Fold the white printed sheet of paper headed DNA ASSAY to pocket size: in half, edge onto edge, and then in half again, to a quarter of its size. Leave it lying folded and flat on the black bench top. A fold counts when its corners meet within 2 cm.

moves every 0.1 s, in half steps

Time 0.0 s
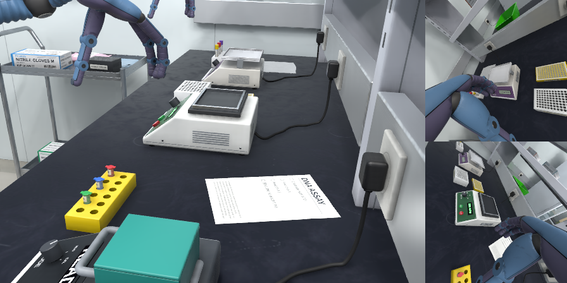C524 R460543415500600500582500557116t515473639i523611642m506611642r489611637e360473309 L468532562500600500418500443116t515527639i523389642m506389642r490388637e350528607

R497496500 L497496500
R521502497500506500500t500503501i500496500m500496500r500496500
R561510490500514500500t500506502i500493500m500493500r500493500
R587516485500518500500t500509502i500490500m500490500r500490500
R594518484500518500500t500510501i500490500m500490500r500490500e569496531
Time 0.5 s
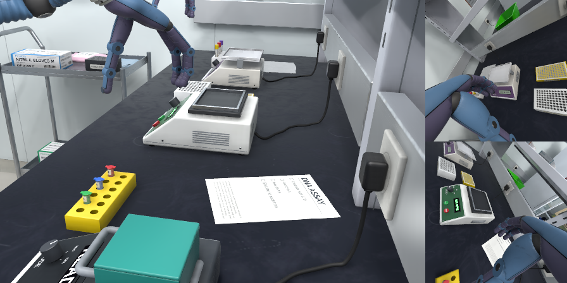C524 R474546412499600500588501548106t515481641i523601642m506602642r490602637e367473312 L468532562500600500418500443116t515527639i523389642m506389642r490388637e350528607

R593518486500520500500t500509503i500490500m500489500r500490500
R591516484499520499500t500509501i500490500m500489500r500490500
R590518486499520499500t500511500i500490500m500489500r500489500
R590520486499520499500t500512500i500489500m500490500r500489500e569504537
R588524484500518500500t500505500i500489500m500490500r500489500e568506538
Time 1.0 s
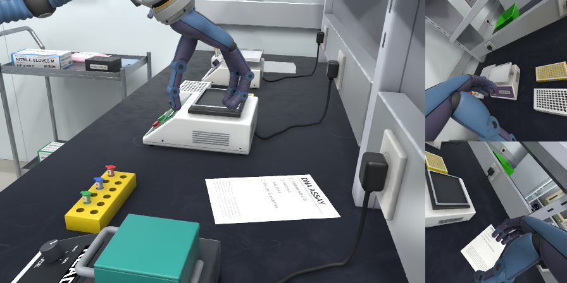C524 R499552408498600500595502531072t515498643i523584642m506585642r490585637e384472320 L468532562500600500418500443116t515527639i523389642m506389642r490388637e350528607

R584528485500518500500t500503500i500489500m500490500r500490500e568510538
R577536486499518499500t500504498i500495500m500494500r500495500
R573542488499516499500t500506499i500495500m500495500r500495500
R570546488500514497500t500506501i500496500m500496500r500496500
R568550489500514497500t500507501
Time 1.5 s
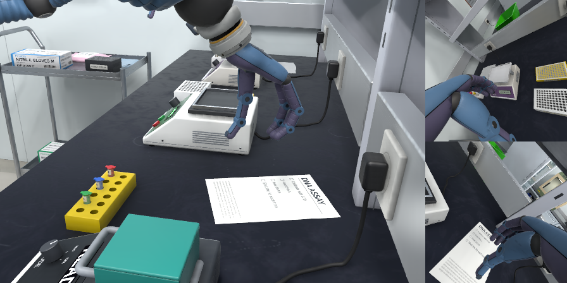C524 R518562405497600500598503518058t515501643i523574642m506575642r490575637e400475329 L468532562500600500418500443116t515527639i523389642m506389642r490388637e350528607

R550536492499512499500t500504500e551514535
R521514497t500504500e529504523
Rt499500500e511502509
Rt500508501i500495499m500497499
Rt500502500i501500500m500499500
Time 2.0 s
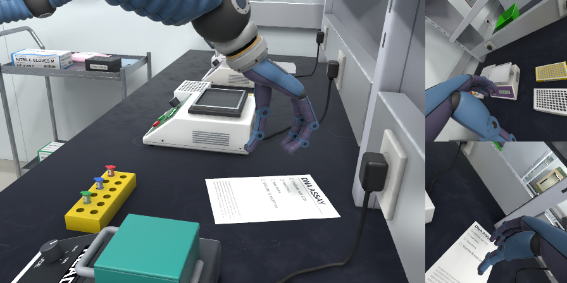C524 R525568403498600499599502513046t515510644i523570642m506572642r490574637e405476334 L468532562500600500418500443116t515527639i523389642m506389642r490388637e350528607

Rt500504501i500498500m500499500
Rt500499500i500503501m500501501
R496492501m500501500
R494490503i500502500
hold
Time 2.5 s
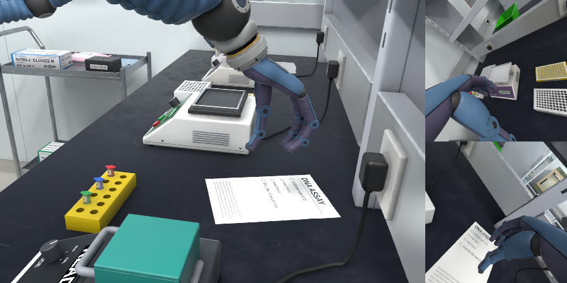C524 R525567404498600499599502513048t515510644i523573642m506573642r490574637e405476334 L468532562500600500418500443116t515527639i523389642m506389642r490388637e350528607

hold
hold
R499522499
R502550496
R502564493501500501500e529530506
R503560494e528528507
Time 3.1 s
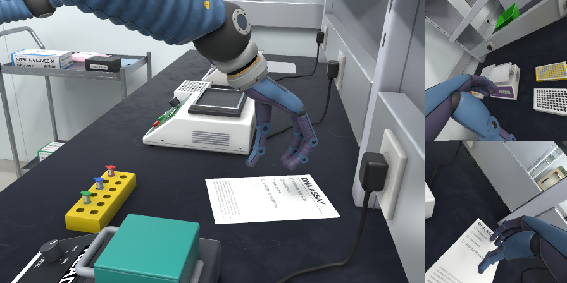C524 R525575403497600499599503513048t515510644i523573642m506573642r490574637e407479334 L468532562500600500418500443116t515527639i523389642m506389642r490388637e350528607

R500552497e525526507
R499546499e524526505
R497534497e520520507
R499524499e517516506
R497516500e517516506
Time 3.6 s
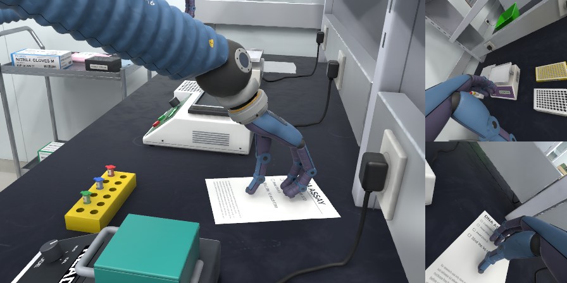C524 R526589402497600500599503513048t515510644i523573642m506573642r490574637e411483335 L468532562500600500418500443116t515527639i523389642m506389642r490388637e350528607

R497512500e515514505
R497506500e513510505
Re513512505
hold
hold
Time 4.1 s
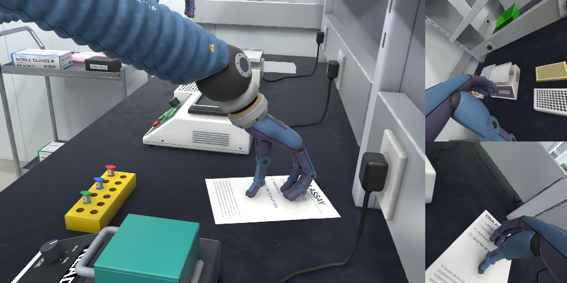C524 R527590402497600500599503513048t515509644i523572642m506573642r490574637e412484335 L468532562500600500418500443116t515527639i523389642m506389642r490388637e350528607

R496502498
R494500500
hold
Ri500501501
hold
R496500498
Rt501509500i500501500m500492500r500491500
R497500500500500500500t502518500i500493500m500491502r499491501
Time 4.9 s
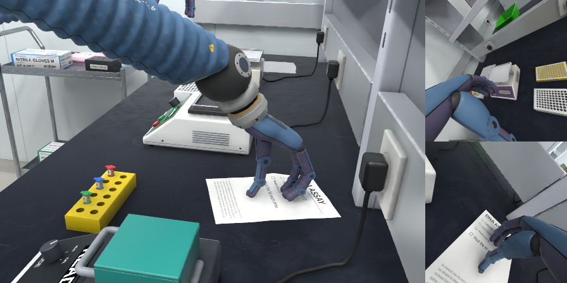C524 R527590402497600500599503513042t515513644i523573642m506568642r490569638e412484334 L468532562500600500418500443116t515527639i523389642m506389642r490388637e350528607

Ri502492502m500491502r499490501
Rm500490500r500490500
Rm500491499r501491499
R494502500
hold
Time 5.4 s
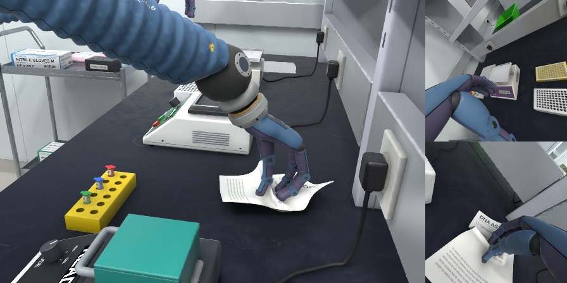C524 R527590402498600500599502513018t517527644i524562643m506558643r490557638e411484334 L468532562500600500418500443116t515527639i523389642m506389642r490388637e350528607

hold
Ri501501501
hold
hold
R494498500
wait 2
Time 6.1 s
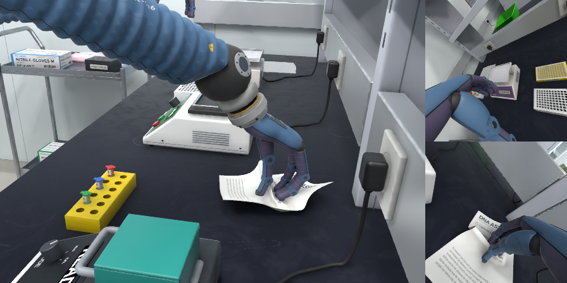C524 R527589402498600500599502513017t517528644i525561643m506558643r490556637e411484334 L468532562500600500418500443116t515527639i523389642m506389642r490388637e350528607

Ri498494499
Ri497489498
hold
R497496500
hold
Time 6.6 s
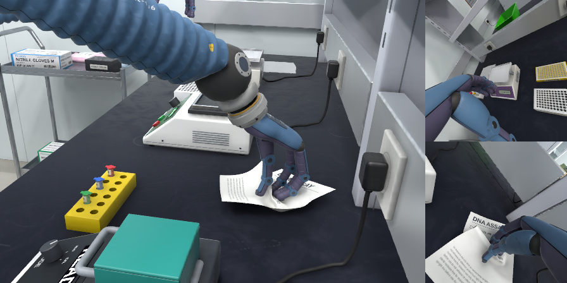C524 R526590402497600500599503513010t517528644i522550642m506555642r490556637e411484334 L468532562500600500418500443116t515527639i523389642m506389642r490388637e350528607

hold
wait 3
R497484500
R497472500
R496464501e498492504
R496466501e500492506
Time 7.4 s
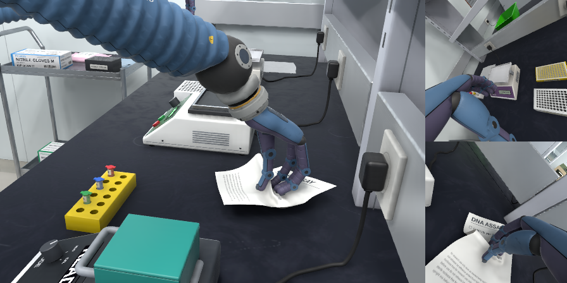C524 R526587402497600500599503513010t517528644i522550642m506555642r490556637e410482334 L468532562500600500418500443116t515527639i523389642m506389642r490388637e350528607

R497476500
R497490500
R497496500
hold
hold
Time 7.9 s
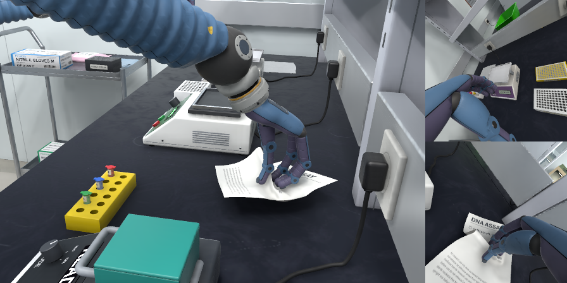C524 R526583402497600500599503513010t517528644i522550642m506555642r490556637e409481334 L468532562500600500418500443116t515527639i523389642m506389642r490388637e350528607

hold
hold
hold
R496494498
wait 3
R497508503
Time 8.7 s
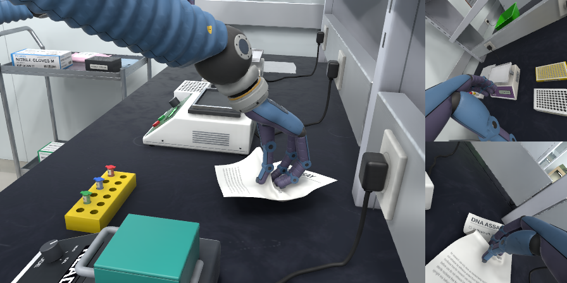C524 R526583402497600500599503513010t517528644i522550642m506555642r490556637e409481334 L468532562500600500418500443116t515527639i523389642m506389642r490388637e350528607

R497522503
R497528500
R497524500
R497512500
hold
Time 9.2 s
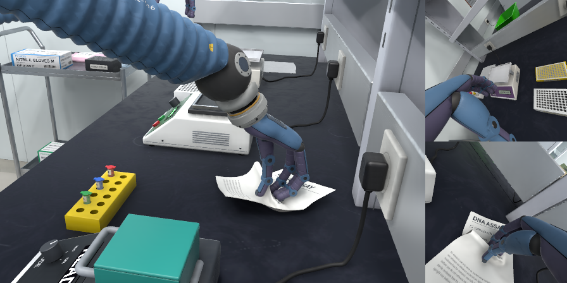C524 R526589402497600500599503513010t517528644i522550642m506555642r490556637e411484334 L468532562500600500418500443116t515527639i523389642m506389642r490388637e350528607

hold
hold
hold
hold
Rt498482500i500508500m500509499r500509499
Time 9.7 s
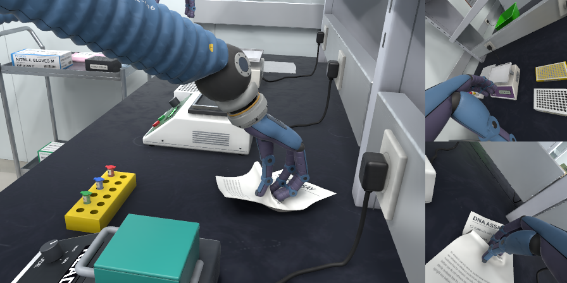C524 R526590402497600500599503513010t517528644i522550642m506555642r490556637e411484334 L468532562500600500418500443116t515527639i523389642m506389642r490388637e350528607

Rt498481500
Ri500508500m500510500r500510500
Ri501510500m500512501r500512501
Ri501511501m500509501r500509501
Ri501511501
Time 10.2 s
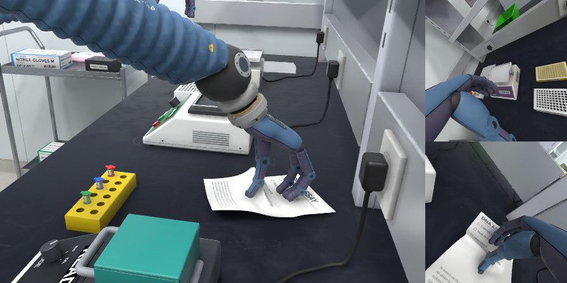C524 R526590402497600500599503513046t515509644i523567642m506573642r490574638e411484334 L468532562500600500418500443116t515527639i523389642m506389642r490388637e350528607

Ri501508501
Ri500505500
hold
hold
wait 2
R497482494
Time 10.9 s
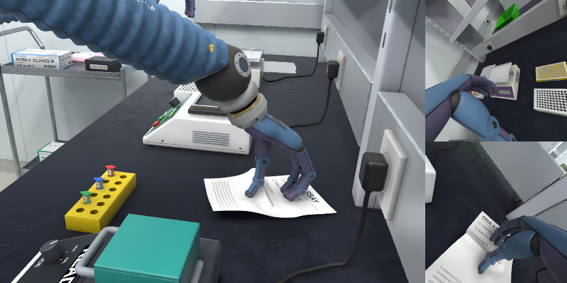C524 R526590402497600500599503513049t515509644i523573642m506573642r490574638e411484334 L468532562500600500418500443116t515527639i523389642m506389642r490388637e350528607

R498468486
R498468474e493504490
R500478467e494508487
R502492466e498518486
R503504468e502522487
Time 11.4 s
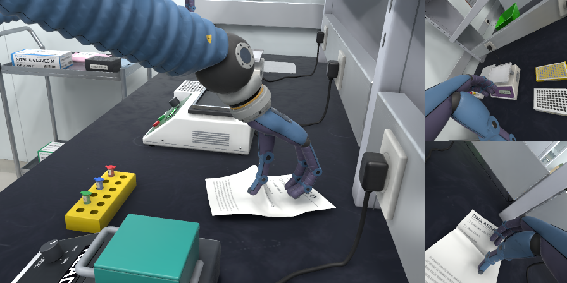C524 R527585395497600500599503513049t515509644i523574642m506573642r490574638e407484330 L468532562500600500418500443116t515527639i523389642m506389642r490388637e350528607

R501510477e506522492
R498512486e509516498
R495516494e513516502
R496514498e514514503
hold
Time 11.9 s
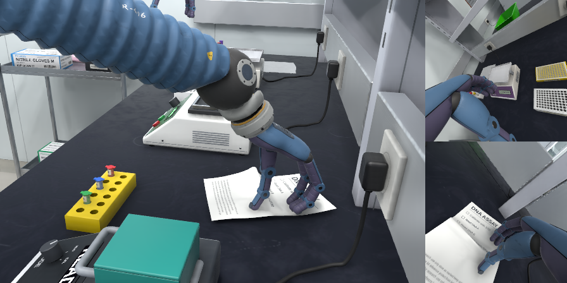C524 R527589392497600500599503513049t515509644i523574642m506573642r490574638e408486329 L468532562500600500418500443116t515527639i523389642m506389642r490388637e350528607

hold
hold
hold
Rt501508500i500491500m500491500r500491500
Rt502519500i502492502m500491502r499490501
Ri502491501m500491501r499490501
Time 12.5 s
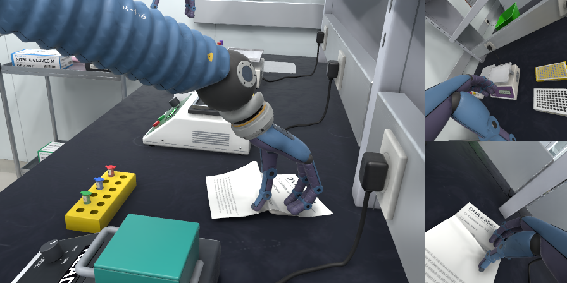C524 R527590391497600500599503513041t515513644i523569642m506569643r490569638e408486329 L468532562500600500418500443116t515527639i523389642m506389642r490388637e350528607

Ri500490500m500489500r500489500
Ri499490499m500490499
hold
Rm500498499
hold
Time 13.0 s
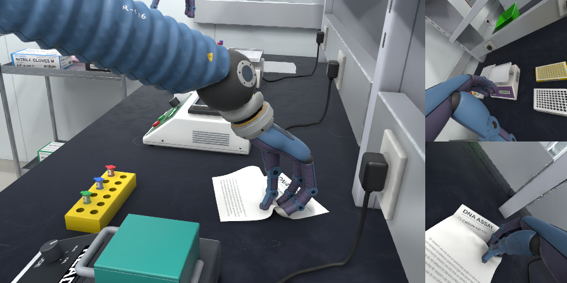C524 R527590391497600500599503513013t517527644i523555642m506556643r489556638e408486329 L468532562500600500418500443116t515527639i523389642m506389642r490388637e350528607

hold
R497486503
R497472503
R497462500
R497462500
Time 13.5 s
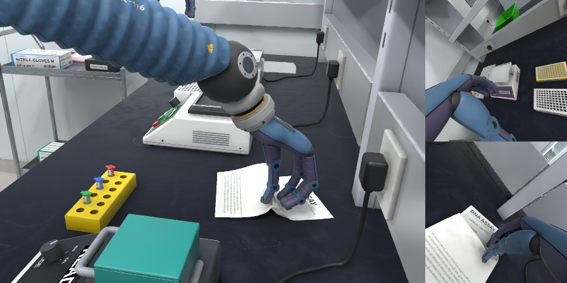C524 R527587392497600500599503513012t517528644i523555642m506556642r489556638e406485328 L468532562500600500418500443116t515527639i523389642m506389642r490388637e350528607

R496474501
hold
hold
hold
R497496500t498498500i500502500m500501500r500502499
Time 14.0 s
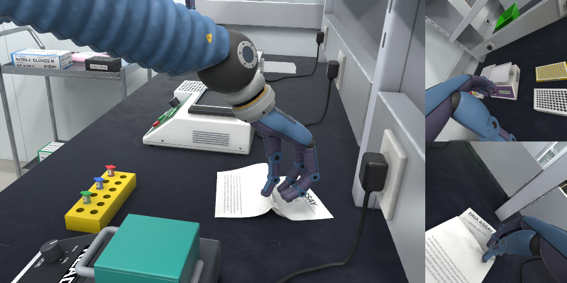C524 R527583392497600500599503513012t517528644i523555642m506556642r489556638e406485328 L468532562500600500418500443116t515527639i523389642m506389642r490388637e350528607

Rt498495500i500505500m500505500r500505499
R496496501501502499500t498491500i500508500m500508500r500508500
R496498501t499489500i500510500m500510500r500510500
R496498501499502499500t500488500i500511500m500511500r500511500
Rt500489499i500511500m500511500r500511500
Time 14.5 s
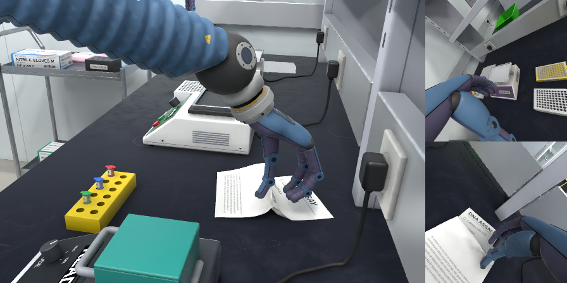C524 R527584392498600500599502512036t515516644i523567642m506567642r489568637e406484328 L468532562500600500418500443116t515527639i523389642m506389642r490388637e350528607

Rt500489499i500511500m500511500r500510500
R497498500501502499500t500489499i500510500m500510500r500510500
Rt500488498i500510500m500510500r500510500
R496498501t500489498i500511500m500510500r500511500
R496496501499502499500t500489498i500511500m500511500r500511500
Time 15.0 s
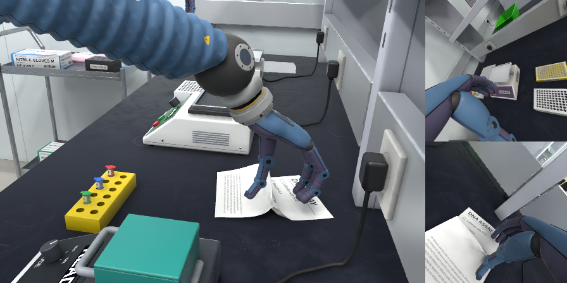C524 R527584392498600501599502511071t515499642i523584643m506584642r489585637e406484328 L468532562500600500418500443116t515527639i523389642m506389642r490388637e350528607

R496498501t500489501i500511500m500511500r500511500e511500512
Rt500489500i500510500m500511500r500511500e511502509
R497498500501502499500t500489499i500510500m500511500r500511500
R497496500t500490498i500509500m500509500r500509500
Rr500505500
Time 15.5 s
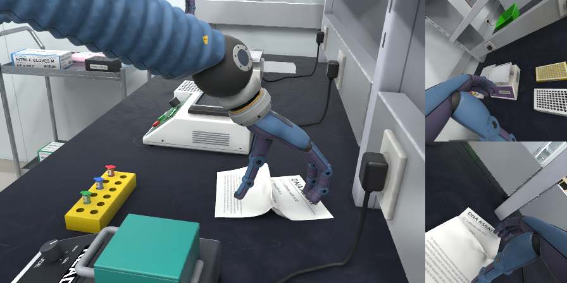C524 R527585392499600501600501509105t515482642i523602643m506602642r489603638e406483329 L468532562500600500418500443116t515527639i523389642m506389642r490388637e350528607

R497498500
R497498503499502499500
hold
R496496501
R496498498501502499500
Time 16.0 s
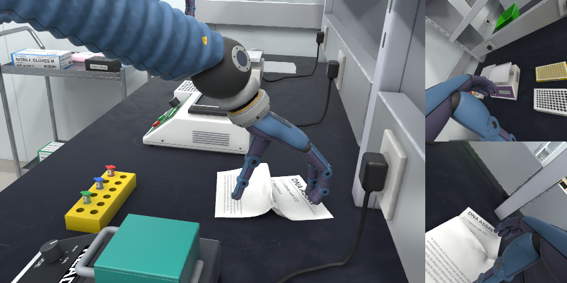C524 R527585392500600500600500508110t515479641i523604643m506604642r489605638e406482330 L468532562500600500418500443116t515527639i523389642m506389642r490388637e350528607

hold
hold
R497494503
hold
hold
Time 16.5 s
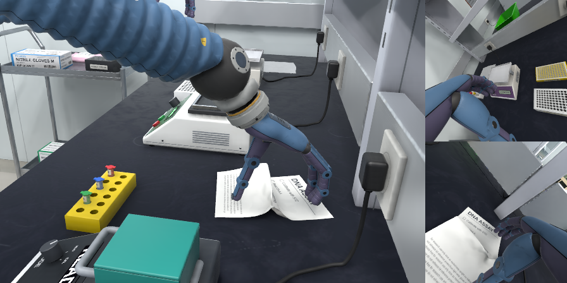C524 R527585392500600501600500507110t515479641i523604643m506604642r489605638e406482330 L468532562500600500418500443116t515527639i523389642m506389642r490388637e350528607

R497504500
R497514500
R497520500499500501500
R496518501
R497508500
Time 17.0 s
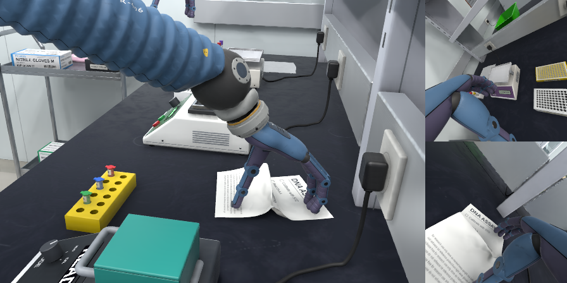C524 R527589392500600500600500507110t515479641i523604643m506604642r489605638e408484330 L468532562500600500418500443116t515527639i523389642m506389642r490388637e350528607

hold
hold
hold
Rt501503500i500492500m500491500r500491500
R496498501t501505500i500485501m500484500r500483501
R496498501t501505501i500485501m500484500r500484500
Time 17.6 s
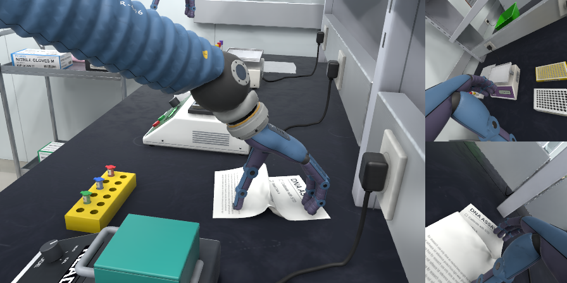C524 R527590392500600500600500507099t515482641i523597643m506596642r489595638e408484330 L468532562500600500418500443116t515527639i523389642m506389642r490388637e350528607

Rt501504502i500482500m500488500r500490500
Rt501504502i500483499m500495500r500496499
Rt500505501i500483498
Rt501505500i499492498
Rt501510501i500504500
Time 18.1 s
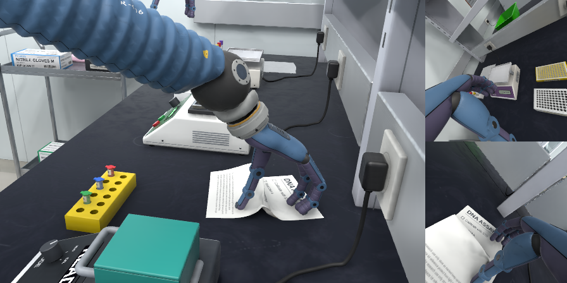C524 R527590392499600500600500507077t516487643i523573641m506585642r489585637e408484330 L468532562500600500418500443116t515527639i523389642m506389642r490388637e350528607

Rt502514501i500510501
Ri500509501
Rt501507500i500506500
Rt500502499i500507500
Ri500508500
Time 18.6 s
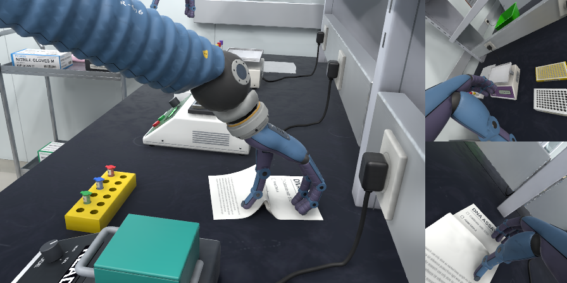C524 R527590392499600500600501507071t517498643i523583642m506585642r489585637e408484330 L468532562500600500418500443116t515527639i523389642m506389642r490388637e350528607

Ri500505501
Rt500499500i500499501
Ri500494500
Ri500491500
Ri500489499
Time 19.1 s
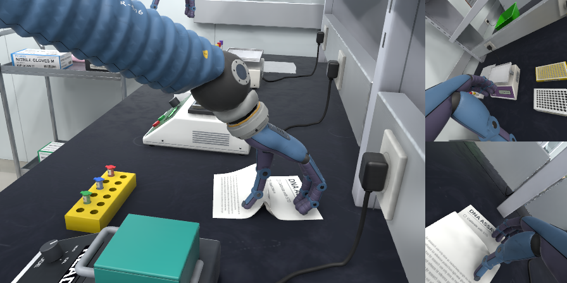C524 R527590392500600500600500507072t517498642i523584642m506585642r489585637e408484330 L468532562500600500418500443116t515527639i523389642m506389642r490388637e350528607

Ri500492499
Ri500497499
Ri500505500
Ri500507501
Rt497500500i500506501
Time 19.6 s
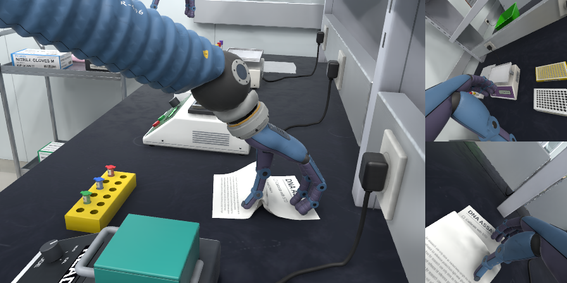C524 R527590392500600500600500507070t517498642i523582642m506585642r489585637e408484330 L468532562500600500418500443116t515527639i523389642m506389642r490388637e350528607

R497492500t497497499i500506500m500504500r500504500
R497482500t497492498i500511500m500508500r500507500e505500506
R496478501t499490501i500512500m500510500r500510500e503496506
R493478501t500489499i500511500m500510500r500510500e503498506
R493484501500502500500t501490499i500509500m500510500r500510500
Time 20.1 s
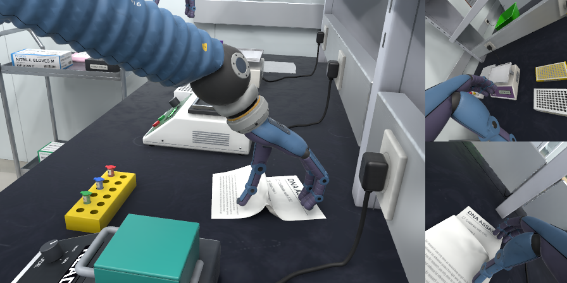C524 R527587392500600500600500507093t514488643i523596642m506596642r489596637e406482331 L468532562500600500418500443116t515527639i523389642m506389642r490388637e350528607

R491488502t501490498i500509500m500510500r500510500
R490492501501502499500t501492498i500508500m500508500r500509500
R490494501r500505500
R490494501499502499500t500497499
R490492501499504499500
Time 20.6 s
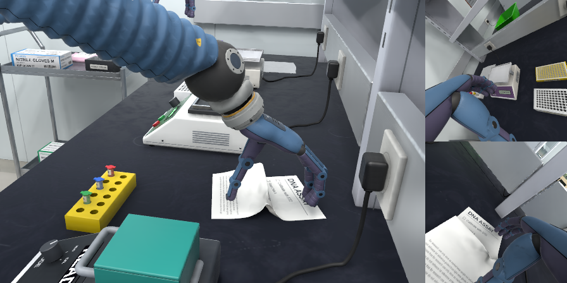C524 R525586392500600501600500506115t515477640i523607642m506607642r489607637e405481331 L468532562500600500418500443116t515527639i523389642m506389642r490388637e350528607

R490494501
R489496502
R489496502500502500500
R490494501
hold
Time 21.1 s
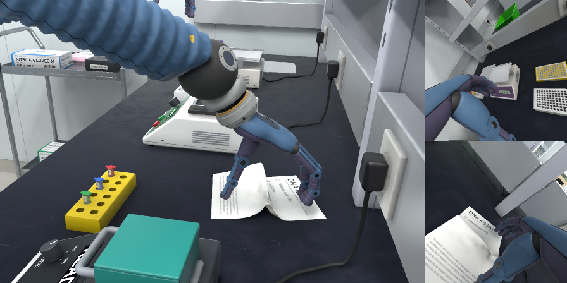C524 R523586393501600500600499503116t515476640i523607642m506607642r489607637e404479331 L468532562500600500418500443116t515527639i523389642m506389642r490388637e350528607

hold
hold
R500504500500498497500
R503514500500496497500
R503520500
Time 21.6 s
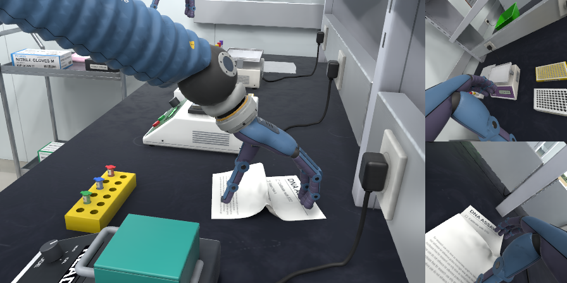C524 R524588393502600500600498505116t515476640i523607642m506607642r489607637e405480330 L468532562500600500418500443116t515527639i523389642m506389642r490388637e350528607

R501516501500498500500
R499506501500498500500
hold
R497498500
hold
Rt500504501i500495500m500495500r500495500
